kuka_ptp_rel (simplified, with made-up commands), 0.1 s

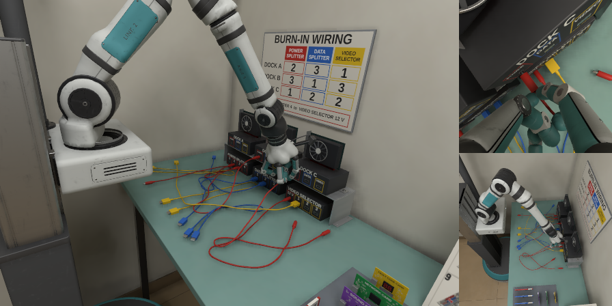R joints 21 30 117 49 10 116, 603 -178 922, 45 -4 -89, -89 7 -46, 39, tips 0 28 100, 7 6 145, 16 22 108, -16 22 108, -8 6 145. Torso joints 713. Base. Camera -43 -704 1305, 56 75 -36, 81 -58 6

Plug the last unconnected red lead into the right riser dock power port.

PTP_REL {A1 -0.13, A2 0.19, A3 -0.48, A4 -1.45, A5 0.15, A6 1.58}
GRIP(38.8)
